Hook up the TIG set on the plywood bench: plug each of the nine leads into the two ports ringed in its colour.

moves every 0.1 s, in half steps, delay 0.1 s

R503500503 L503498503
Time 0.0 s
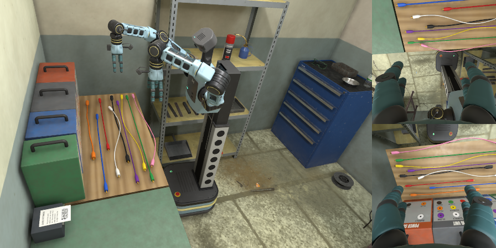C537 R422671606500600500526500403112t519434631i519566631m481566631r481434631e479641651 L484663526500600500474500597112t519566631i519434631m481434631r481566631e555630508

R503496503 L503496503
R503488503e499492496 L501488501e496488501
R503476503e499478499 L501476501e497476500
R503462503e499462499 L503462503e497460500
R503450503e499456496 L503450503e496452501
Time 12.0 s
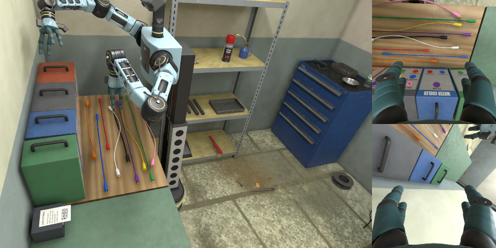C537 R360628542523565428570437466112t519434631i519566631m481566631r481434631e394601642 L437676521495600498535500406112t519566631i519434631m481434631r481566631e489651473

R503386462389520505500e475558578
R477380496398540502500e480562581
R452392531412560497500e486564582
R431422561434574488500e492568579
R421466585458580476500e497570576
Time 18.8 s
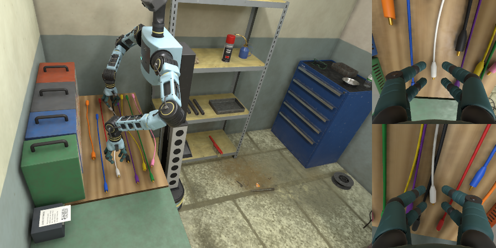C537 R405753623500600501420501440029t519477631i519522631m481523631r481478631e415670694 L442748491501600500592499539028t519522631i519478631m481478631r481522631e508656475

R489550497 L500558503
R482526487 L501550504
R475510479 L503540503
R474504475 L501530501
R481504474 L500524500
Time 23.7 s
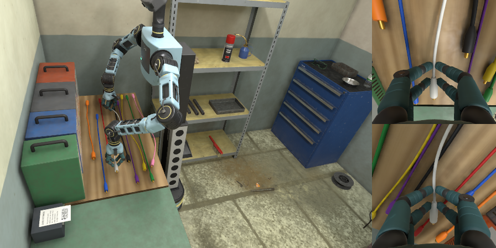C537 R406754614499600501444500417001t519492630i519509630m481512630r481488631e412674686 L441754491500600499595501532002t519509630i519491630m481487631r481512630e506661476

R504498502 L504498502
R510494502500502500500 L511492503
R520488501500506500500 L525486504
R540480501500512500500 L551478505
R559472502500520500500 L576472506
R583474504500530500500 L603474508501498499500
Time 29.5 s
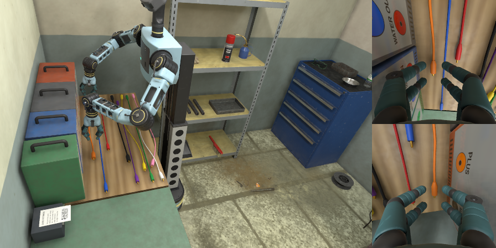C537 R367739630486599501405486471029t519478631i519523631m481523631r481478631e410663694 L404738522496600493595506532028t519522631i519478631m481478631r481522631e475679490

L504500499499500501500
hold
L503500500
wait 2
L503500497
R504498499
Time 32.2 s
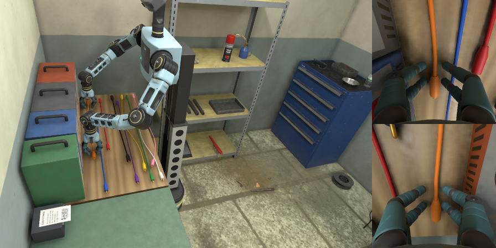C537 R365764630498600505404500472029t519478631i519523631m481523631r481478631e408675681 L403764518502600496595500532028t519522631i519478631m481478631r481522631e472685498

Rt500505500i500496500m500496500r500504500 Lt500495500i500504500m500505500r500495500
hold
Rt500505500m500496500r500504500 Lt500495500i500504500m500505500r500495500
Rt500505500i500496500m500496500r500504500 Lt500495500i500504500m500505500r500495500
Rt500505500i500496500m500496500r500504500 Lt500495500i500504500m500502500r500499500
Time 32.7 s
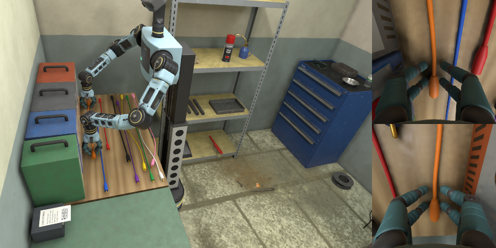C537 R365764630498600505404500472020t519483631i519519631m481520631r481481631e408675681 L404764518502600496595500532021t519519631i519481631m481482631r481518631e472685498

Rt500505500m500496500r500504500 Lt500495500i500504500m500500499
Rt500505500i500496500m500501500r500499500 Lt500494500i500504501m500500499r500501500
Rt500503500i500496501 Lt500494500i500504501
Li500505500
Ri500496500 Lt500491495i500515493m500516494r500482493
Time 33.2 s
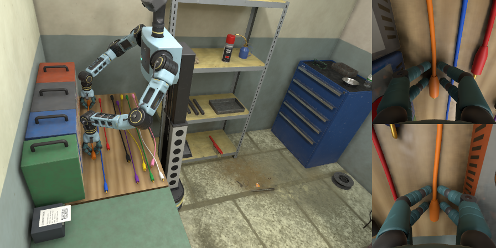C537 R365764630498600505404500472007t519490631i519514631m481519631r481482631e408675681 L403764518502600496595500532009t519511631i519487631m481482631r481519632e472685498

Rt500508497i500489495m500486496r500513496 Lt500480489i500531482m500533484r500465482
Rt500519490i500474485m500470486r500529486 Lt500473482i500539470m500542472r500456470
Rt500525485i500465476m500463478r500537478 Lr500458471
hold
R503494500t500525485i500465475m500463477r500536477 L503496500
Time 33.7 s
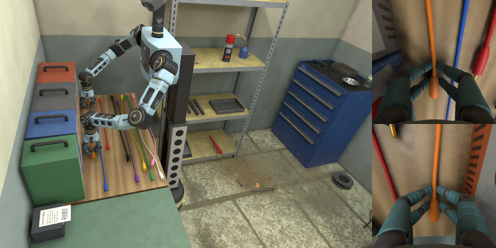C537 R365764630498600505404500472004t518491631i519512631m481516631r481486630e408675681 L403764518501600496595500532004t518510630i519490630m481485630r481516631e472685498

R503486497t500526484i500464474m500463476 L504486502
R504472496m500462476r500537476 L503472503t500476485i500536474m500537475r500461474
R503456494i500463473m500461475r500537475 L500454506t500481490i500529482m500530483r500468482e498484486
R504450493t500527483i500462472m500461474r500538474 L500450506t500486494i500521489m500522490r500476489
R503456494t500528482i500461470m500460472r500539472 L500456506
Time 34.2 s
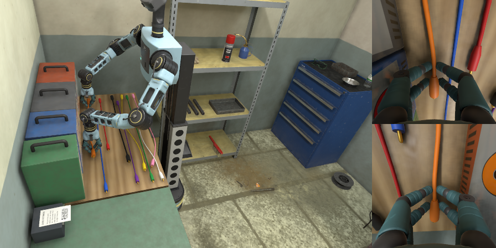C537 R365758629498600505404500472004t518491631i519512631m481516631r481486630e408674683 L403758519501600495595500532004t518510630i519490630m481485630r481516631e472684497

R503472497 L501472504t500483492i500525486m500527487r500471486
Lt500481489i500529482m500531483r500467482
R503494500 Lt500478488i500532479m500534480r500464479
Lt500476485i500535475m500538476r500461474
Lt500473483i500538471m500540472r500458470
hold
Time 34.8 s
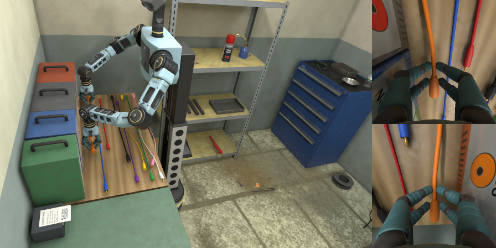C537 R365754628498600505404500472004t518491630i519512631m481516631r481486630e408672684 L403754520502600495595500532004t518510630i519490630m481485630r481516631e472682495

R508496500 L508496500
R518490499 L517490501500502500500
R542482502 L537482501
R569474504499498499500e513480534 L564474504501502501500
R599472506e520474545 L593472503503502500500
R621476507 L616476504503504500500
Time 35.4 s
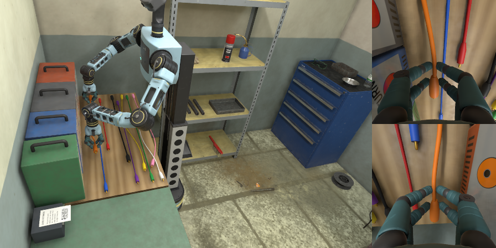C537 R371751629498600505404500471004t518491630i519512631m481516631r481486630e409670688 L408751520501600495595500531004t518510630i519490630m481485630r481516631e477681492

R636486508499498499500 L627486505503504500500
R640496509496498498500 L633496505503504500500
R640502509 L634502503503504500500
R640506509497500497500 L634506503503504497500
R635510511497500497500 L630512505503504497500
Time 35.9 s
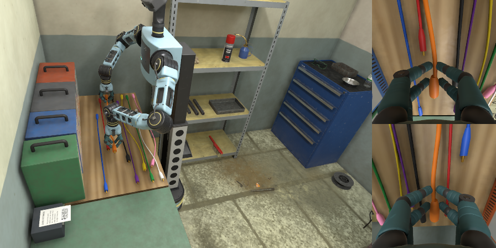C537 R400749630498600503405499470004t518491630i519512631m481516631r481486630e417665698 L435748521500600497596501529004t518510630i519490630m481485630r481516631e498673482

R628514512 L620520503
R611526511497498497500 L602530501503502500500
R589542510 L578544499
R561552509 L552550498
R535550508 L530546497
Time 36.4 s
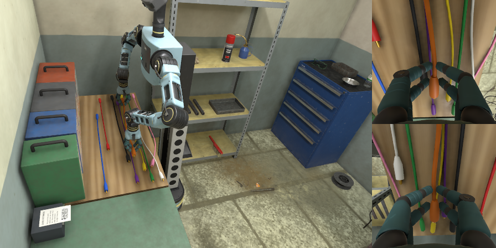C537 R427753632499600501405500469004t518491630i519512631m481516631r481486630e424667702 L460754521500600499596501527004t518510630i519490630m481485630r481516631e512663478

R515540505 L514538498
R506532503 L506530497
R503524503 L503522500
L503512500
hold
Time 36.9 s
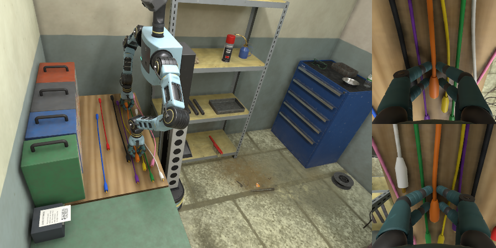C537 R431763633500600501405500469004t518491630i519512631m481516631r481486630e426672700 L464763520500600499596500527004t518510630i519490630m481485630r481515631e513665480

hold
hold
hold
R499500501
hold
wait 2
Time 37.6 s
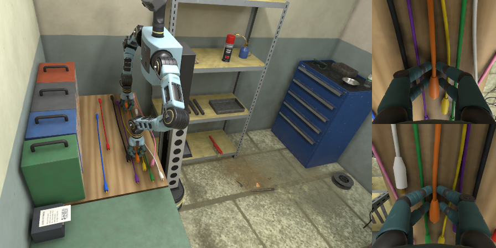C537 R431763633500600501405500469004t519491630i519512631m481516631r481486630e426672700 L464763520500600499596500527004t518510630i519490630m481485630r481515631e513666480

Rt500527482i500462471m500460473r500538473 Lt500474484i500538472m500540473r500459471
Rt500518489i500471481m500469482r500529483 Lt500483490i500528482m500530482r500468481
Rt500500497i500494495m500490495r500508496 Lt500500498i500505496m500509496r500490495
Rt500486500i500511500m500507500r500491500 Lt500514501i500487501m500492501r500507500
Rt500484501i500515501m500509501r500489501 Lt500516501i500484501m500490500r500510500
Rt500485502i500516502m500510501r500489501 Lt500515502i500483502m500490501r500510501
R501500501t500494501i500508501m500506501r500494501 Lt500506501i500492501r500506501
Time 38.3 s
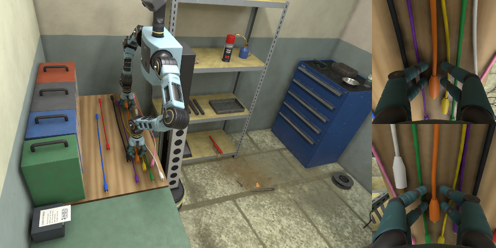C537 R431763634500600501405500469027t519478630i519521630m481522631r481478631e426672700 L464763520500600499596500527028t518523631i519479631m481478631r481522631e513666480

Rm500502500r500496500 Lt500501500i500498500m500498500r500502500
R501498501t500501500r500498500 L501498501t500499500
R501488501 L501488501m500501500r500499500
R499474501 L499472501t500499500r500499500
R489450502t500511497i500483495m500482495r500518495 L488448505t500492498i500512497m500512497r500488497
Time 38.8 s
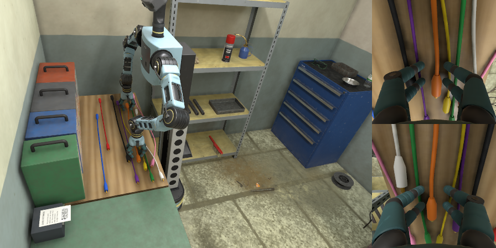C537 R431762634500600501405500469034t518475631i519526631m481525631r481473631e426671700 L464762520500600499596500527035t518526631i519475631m481475631r481525631e513665480

R473432506t500503500i500497500m500497500r500504500 L473432512t500497500i500503500m500503500r500497500
R439432511t500509498i500486496m500486496r500514496 L441432525500498500500t500491497i500514496m500514496r500485495e469512499
R407440515t500496502i500505502m500506502r500495502 L412440538499496499500t500502501i500497501m500497501r500503501e447544511
R385452517500498500500 L391450547500494500500
R375458518500496500500t500495501 L382458550500494500500i500493502
